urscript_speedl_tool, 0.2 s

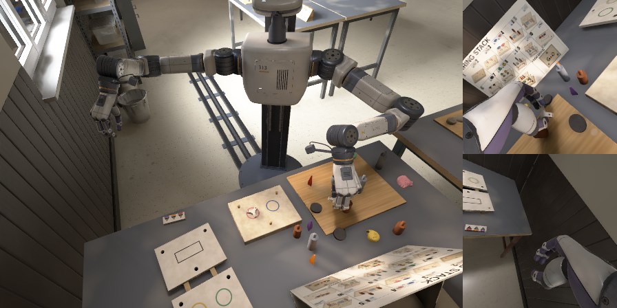R -473 600 744, 0 100 0, -41 0 -91, 18, tips 15 30 124, 24 63 125, 7 64 125, -10 41 66, -22 39 60. L 289 771 516, 0 100 0, -5 0 100, 23, tips 14 -28 124, 24 -67 125, 6 -66 125, -11 -42 56, -22 -42 51. Base. Camera 878, -6 71 70, 100 8 0

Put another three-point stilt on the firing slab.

speedl(in_tool([0.000, 0.000, 0.000, 0.00, 0.00, 0.00]), a=5) # right
rq_move(207) # right
set_thumb([0.000, 0.000, 0.000]) # right
set_index([0.000, 0.000, 0.000]) # right
set_middle([0.000, 0.000, 0.000]) # right
set_ring([0.000, 0.000, 0.000]) # right
set_little([0.000, 0.000, 0.000]) # right
speedl(in_tool([0.228, 0.059, -0.005, -0.01, -0.01, -0.35]), a=5) # left
rq_move(232) # left
set_thumb([0.000, 0.000, 0.000]) # left
set_index([0.000, 0.000, 0.000]) # left
set_middle([0.000, 0.000, 0.000]) # left
set_ring([0.000, 0.000, 0.000]) # left
set_little([0.000, 0.000, 0.000]) # left
set_base([0.000, 0.000, 0.00])
